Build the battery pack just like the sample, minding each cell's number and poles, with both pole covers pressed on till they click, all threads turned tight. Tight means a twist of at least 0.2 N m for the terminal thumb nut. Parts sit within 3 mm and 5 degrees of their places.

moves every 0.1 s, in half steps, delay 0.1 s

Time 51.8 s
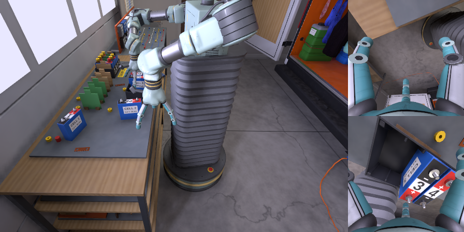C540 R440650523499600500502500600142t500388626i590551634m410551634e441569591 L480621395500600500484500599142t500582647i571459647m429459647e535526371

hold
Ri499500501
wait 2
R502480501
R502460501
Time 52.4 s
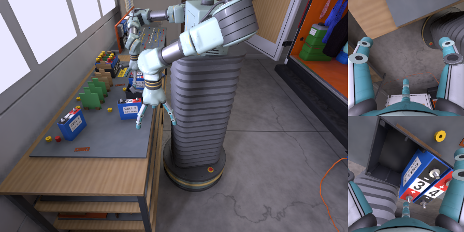C540 R440650523500600500501500600142t500388626i589551635m411551635e441569591 L480621395500600500484500599142t500582647i571459647m429459647e535526371

R502434501
R502418501
R503418502
R503428502
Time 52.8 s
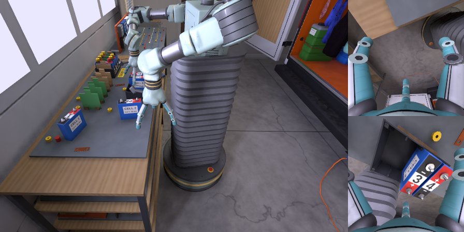C540 R440640523499600500501500600142t500388626i589551635m411551635e440562592 L480621395500600500484500599142t500582647i571459647m429459647e535526371

R502452504
hold
hold
hold
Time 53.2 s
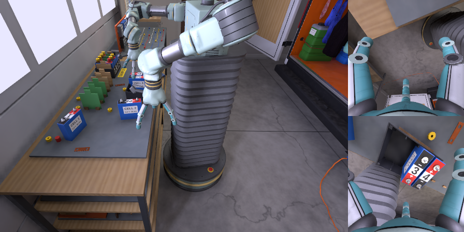C540 R440633523499600500501500600142t500388626i589551635m411551635e440558592 L480621395500600500484500599142t500582647i571459647m429459647e535526371

R502496501
hold
B500502501
B502509503
B505519507
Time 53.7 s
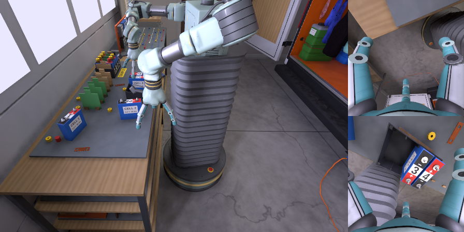C540 R440633523500600500501500600142t500388626i589551635m411551635e440558590 L480621395500600500484500599142t500582647i571459647m429459647e536526370

B508530510
B509539514
B511548517
B513554520
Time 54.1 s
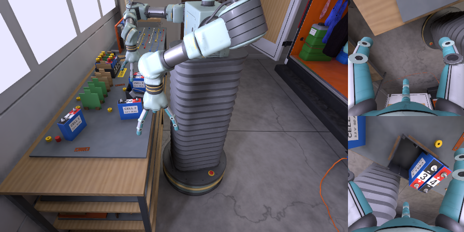C540 R438633503500600500497500600142t500388626i589551635m411551635e436558571 L483621377500600500480500598142t500582647i571459647m429459647e540526354

B514559521
B514562522
B514563522
B514562522
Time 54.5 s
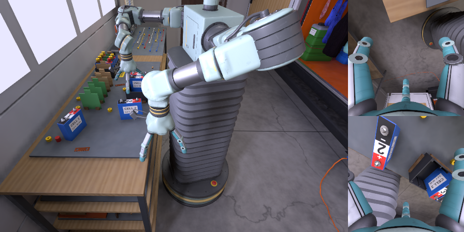C540 R438633474500600500492500600142t500388626i589551635m411551635e431558539 L489621351500600500475500597142t500582647i571459647m429459647e548526329

B514559522
B513555520
R501498506500500500500 B511549518
B509541514
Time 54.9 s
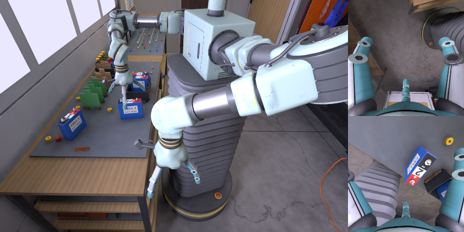C540 R439633443500600500486500599142t500388626i589551635m411551635e428558509 L498622323500600500469500595142t500582647i571459647m429459647e557525306

B508532512
B506522508
B503511504
hold
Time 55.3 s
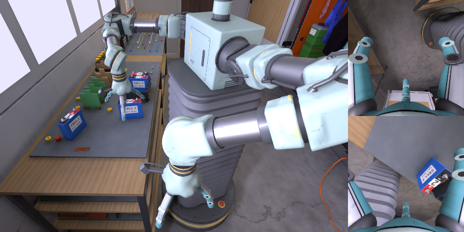C540 R440633427500600500483499599142t500388626i589551635m411551635e428558496 L503622309500600500466500594142t500582647i571459647m429459647e561525296

hold
hold
hold
hold
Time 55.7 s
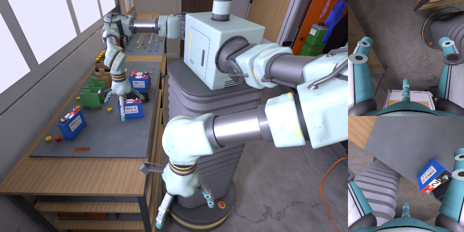C540 R440633429500600500483500599142t500388626i589551635m411551635e427558496 L502621310500600500466500594142t500582647i571459647m429459647e561526296

hold
hold
hold
hold
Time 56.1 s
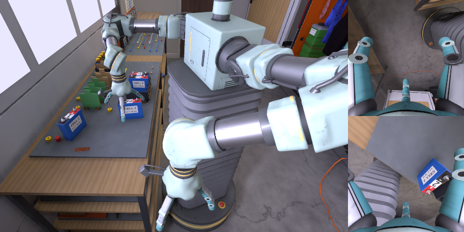C540 R440633427500600500483500599142t500388626i589551635m411551635e427558495 L503622309500600500466500594142t500582647i571459647m429459647e561526296

R479500504500488500500
R455500502500476500500
R413504500500456500500
R382506501500438500500
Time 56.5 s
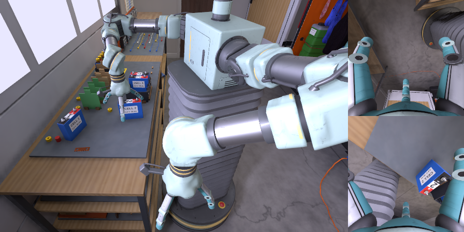C540 R436633428500600500476500597142t500388626i589551635m411551635e427557496 L502621310500600500466500594142t500582647i571459647m429459647e561526296

R352508503500424500500
R337508503500416500500
R328508504499412502500
R328508504499410502500
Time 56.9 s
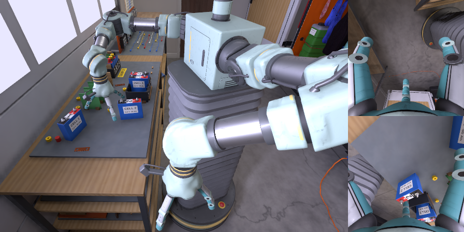C540 R413635428501600501440500580142t500388626i589551635m411551635e427555493 L502621309500600500466500594142t500582647i571459647m429459647e561526296

R334508504499412502500
R344508504499416502500
R369506504499430502500
R401504503499446502500
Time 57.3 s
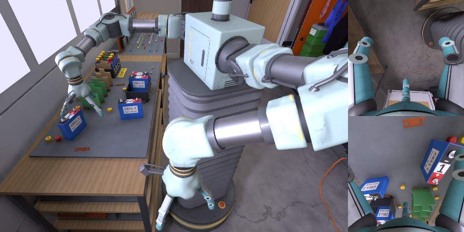C540 R387637428501600501411500545142t500388626i589551635m411551635e427557481 L502621309500600500466500594142t500582647i571459647m429459647e562526296

R441506504499466502500
R472508503
R492508504
hold
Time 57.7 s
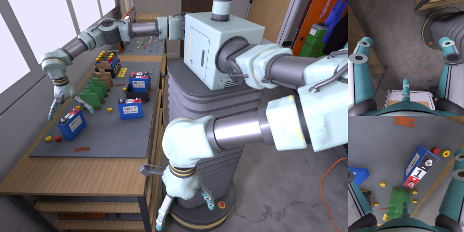C540 R377638428501600500404501527142t500388626i589551635m411551635e427560474 L502621309500600500466500594142t500582647i571459647m429459647e562526296

hold
hold
L502498501
hold
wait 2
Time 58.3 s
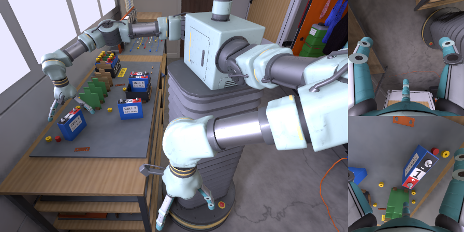C540 R377639428500600500404500527142t500388626i589551635m411551635e427561474 L502622309500600500466500594142t500582647i571459647m429459647e562526296

R503514502
R503530502
R504546501500498500500
R504550501
R505550504
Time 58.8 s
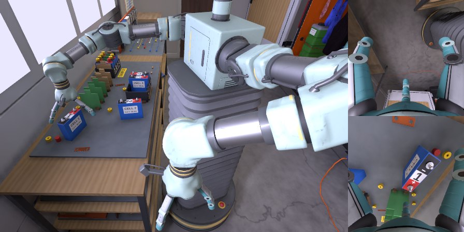C540 R377643428500600500404500526142t500388626i589551635m411551635e428565472 L502621309500600500466500594142t500582647i571459647m429459647e562526296

R505542504
R505530504
hold
hold
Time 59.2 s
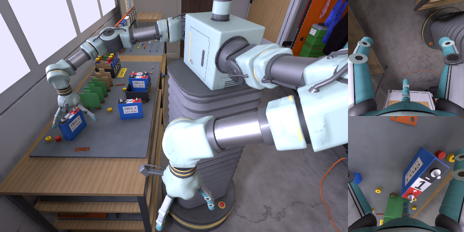C540 R377650428500600500403500526142t500388626i589551635m411551635e428569471 L502622309500600500466500594142t500582647i571459647m429459647e562526296

hold
hold
Ri495498503m505497503
Ri483491511m517490511
Ri485492509m514492509
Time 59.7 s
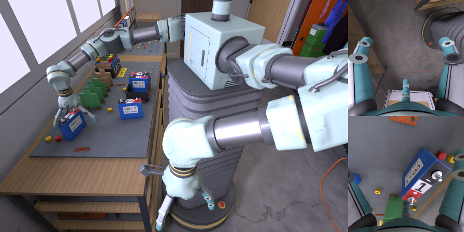C540 R377651427500600500403500526142t500388626i584549638m416548639e428569471 L502622309500600500466500594142t500582647i571459647m429459647e562526296

Ri486492507m514492507
Ri491495503m509495503
Ri492495502m507496502
Ri490494502m509496502
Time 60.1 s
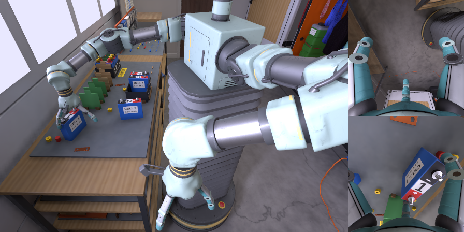C540 R377651428500600500403500526142t500388626i572541645m427541645e428569471 L502622309500600500466500594142t500582647i571459647m429459647e562526296

Ri488494503m511495503
Ri484493504m513495503
Ri479492504
Ri476492505
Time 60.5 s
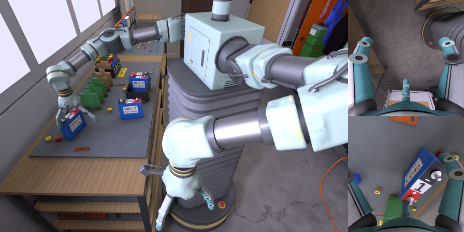C540 R377651428500600500403500526142t500388626i570538645m428539644e428569471 L502622309500600500466500594142t500582647i571459647m429459647e562526296

Ri477494504
hold
hold
R508470506502502501500
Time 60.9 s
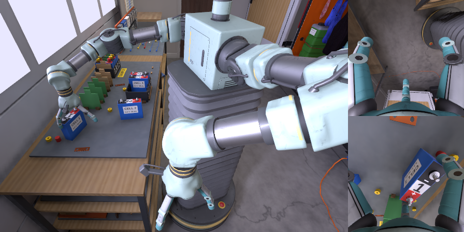C540 R377651428500600499403500526142t500388626i567537645m425538643e428569472 L502621309500600500466500594142t500582647i571459647m429459647e562526296

R514442511502504501500
R529412531502516501500
R545394556500528503500
R566396581500538503500
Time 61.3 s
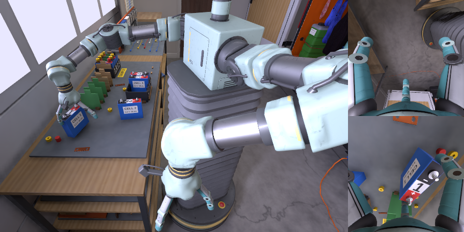C540 R380642431501600500405501532142t500388626i567535646m425538643e427561481 L502622309500600500466500594142t500582647i571459647m429459647e562526296

R581416595500546503500
R587438599502550501500
R587458599502550501500
R585468598502550501500
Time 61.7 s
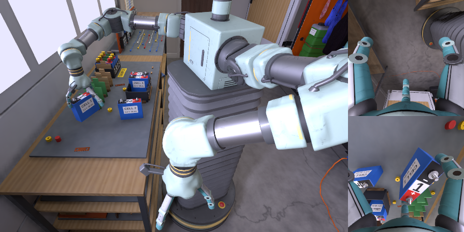C540 R392632446500600499417500555142t500388626i566534646m425538643e429551503 L502621310500600500466500594142t500582647i571459647m429459647e562526296

R585474598500552500500
R585474598500552500500
R587476599503552500500
R587474599503550500500
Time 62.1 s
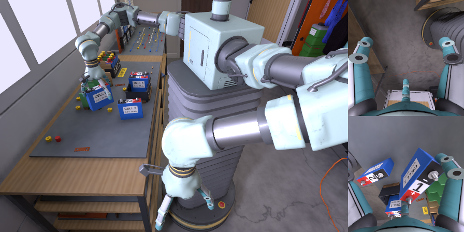C540 R405629461500600499435501576142t500388626i566534646m425538643e436550523 L502621309500600500466500594142t500582647i571459647m429459647e562526296

R588476598503550500500
R587476597503552500500
R587476597503552500500
R587476597503552500500
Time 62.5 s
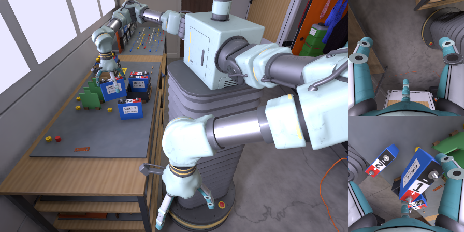C540 R419627477500600499459501591142t500388626i566534646m425538643e446550540 L502621310500600500466500594142t500582647i571459647m429459647e562526296

R585476598503550500500
R585476598503550500500
R584476594504550501500
R574478581504544501500
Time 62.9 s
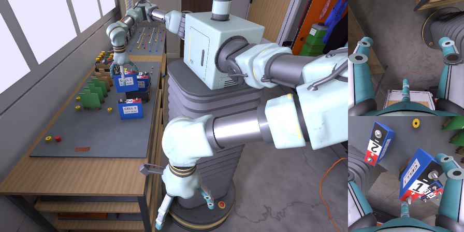C540 R432625492500600498486502599142t500388626i566534646m425538643e462553556 L502621310500600500466500594142t500582647i571459647m429459647e561526296

R560482566503534500500
R539488541503522500500
R522496520
R509498505
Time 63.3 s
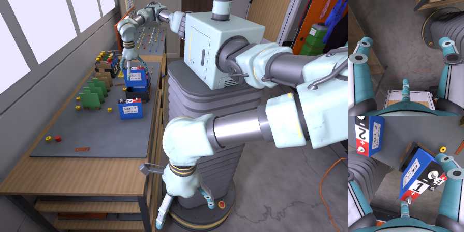C540 R439624501499600498502502600142t500388626i566534646m425538643e473556563 L502621310500600500466500594142t500582647i571459647m429459647e561526296

R504498501
R503496500
R503494500506500499500
hold
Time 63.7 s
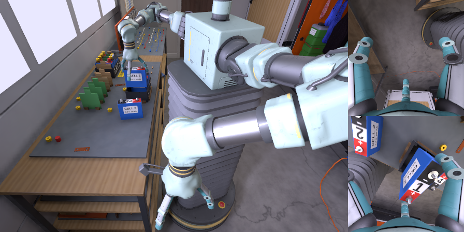C540 R439625501500600499502501600142t500388626i566534646m425538643e473556563 L502621310500600500466500594142t500582647i571459647m429459647e561526296

hold
hold
hold
hold
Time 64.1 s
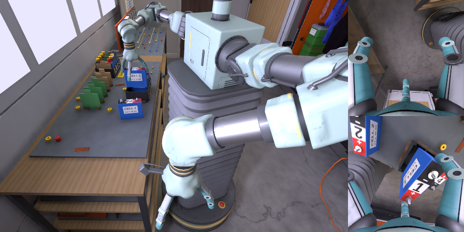C540 R439625501500600500502500600142t500388626i566534646m425538643e472556563 L502621310500600500466500594142t500582647i571459647m429459647e561526296

R504490498
R504490495
hold
R504490495
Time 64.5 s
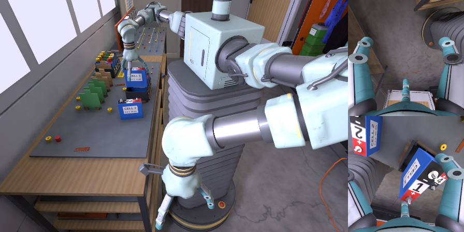C540 R439625501500600500502500600142t500388626i566534646m425538643e472556563 L502621310500600500466500594142t500582647i571459647m429459647e561526296

hold
hold
hold
R500498497
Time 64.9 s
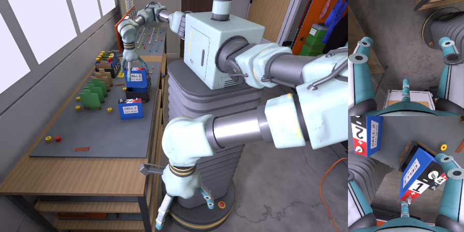C540 R439625501500600500502500600142t500388626i566534646m425538643e472556563 L502621310500600500466500594142t500582647i571459647m429459647e561526296

R498506496503502502500
R498514496
R498516496
R500512497
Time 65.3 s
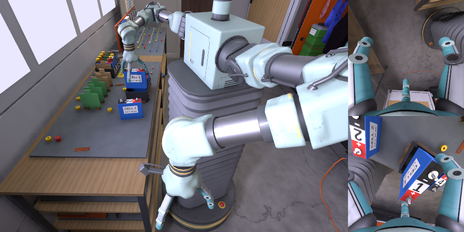C540 R439628500499600500503500600142t500388626i566534646m425538643e471556562 L502621310500600500466500594142t500582647i571459647m429459647e561526296

R501504498
R503498500
hold
hold
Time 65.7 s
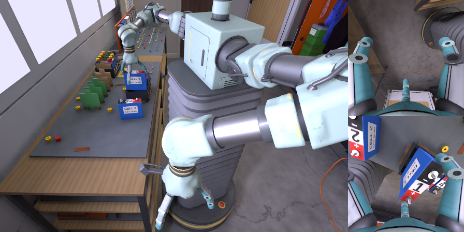C540 R438630500499600500503500600142t500388626i566534646m425538643e470556562 L502621310500600500466500594142t500582647i571459647m429459647e561526296

hold
hold
hold
hold
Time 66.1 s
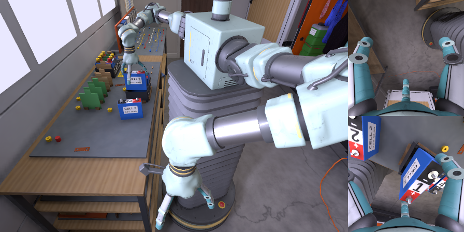C540 R439630500499600500503500600142t500388626i566534646m425538643e470556562 L502621310500600500466500594142t500582647i571459647m429459647e561526296

hold
hold
hold
R501492498503502500500
hold
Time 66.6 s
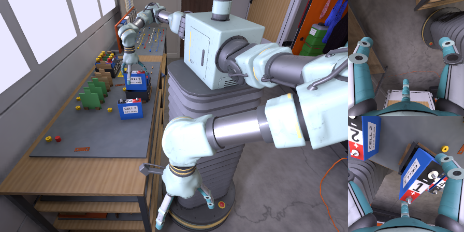C540 R439630500499600500503500600142t500388626i566534646m425538643e470556562 L502621310500600500466500594142t500582647i571459647m429459647e561526296

R501494498
R503496500503502502500
R503498500
R503500500
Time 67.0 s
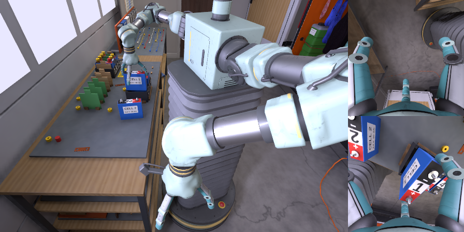C540 R438631500498600500504500600142t500388626i566534646m425538643e470557562 L502621310500600500466500594142t500582647i571459647m429459647e561526296

R503502500503500500500
R504504498
R503502500
hold
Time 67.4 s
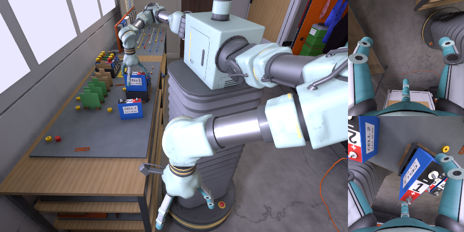C540 R438632500498600500504500600142t500388626i566534646m425538643e470557561 L502621310500600500466500594142t500582647i571459647m429459647e561526296

R503494500
hold
hold
R504508498
R504526498
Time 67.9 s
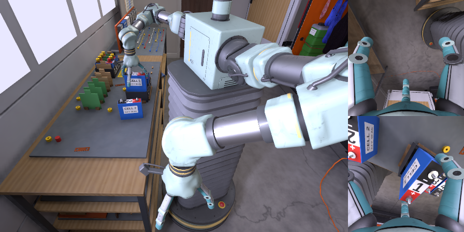C540 R438633500498600500504500600142t500388626i566534646m425538643e470557561 L502621310500600500466500594142t500582647i571459647m429459647e561526296

R503548500
R503558500
R503560500
R503556500
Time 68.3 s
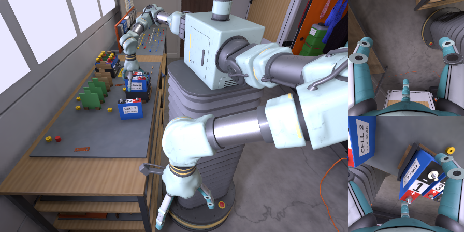C540 R438643500499600500504500600142t500388626i566534646m425538643e467559560 L502621310500600500466500594142t500582647i571459647m429459647e561526296

R503542500
R504528498
R502512497
R504502498
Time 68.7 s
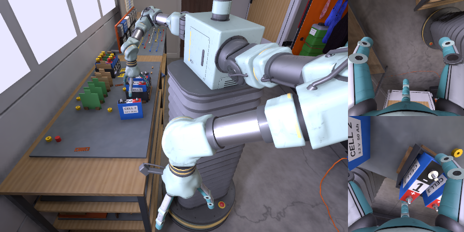C540 R438650500498600500504500600142t500388626i566534646m425538643e465561558 L502621310500600500466500594142t500582647i571459647m429459647e561526296

hold
R503494500
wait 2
Ri510506497m488507493
Ri519511491m483510489
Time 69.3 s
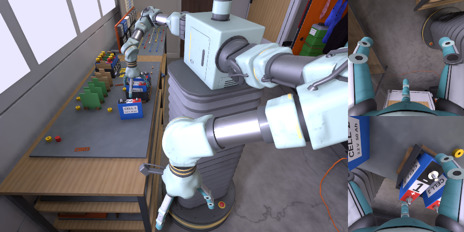C540 R438650500498600501504499600142t500388626i567535646m424538643e465561558 L502621310500600500466500594142t500582647i571459647m429459647e561526296

Ri522513488m483510489
R503502500497498500500i519512488m488509491
Ri509508494m496506496
Ri503504499m501503501
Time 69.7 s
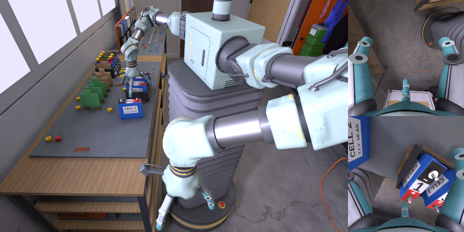C540 R438650500498600500504500600142t500388626i589549634m408550632e465561558 L502621309500600500466500594142t500582647i571459647m429459647e561526296

R503500502500500500500i500502501m503501503
Ri499501501m503500503
hold
hold
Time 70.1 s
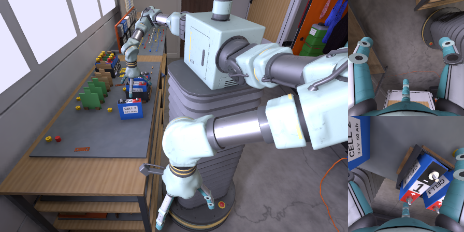C540 R439650500498600500504500600142t500388626i589551635m410551635e465562558 L502621310500600500466500594142t500582647i571459647m429459647e561526296

R502478501
R502458497
R500434477500498500500e489478494
R501426450500494500500e466474478
R501440409500490500500e426472442
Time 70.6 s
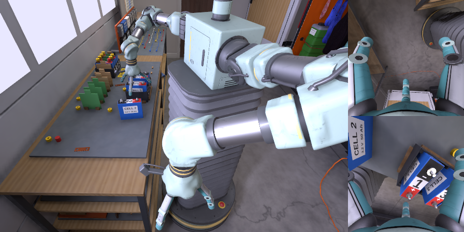C540 R438644498498600500503500600142t500388626i589551635m411551635e465559558 L502621310500600500466500594142t500582647i571459647m429459647e561526296

R502462374501486498500
R503482352500482497500
R503490342500482497500
R505494346500482497500
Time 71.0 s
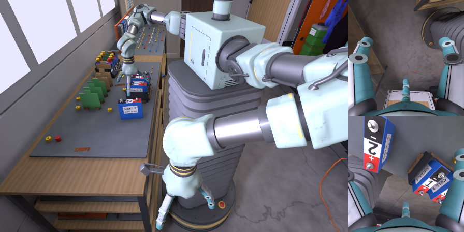C540 R438638479499600500496500600142t500388626i589551635m411551635e448557542 L502621310500600500466500594142t500582647i571459647m429459647e561526296

R506494357498484499500
R506496383498486499500
R505496413
R504500447
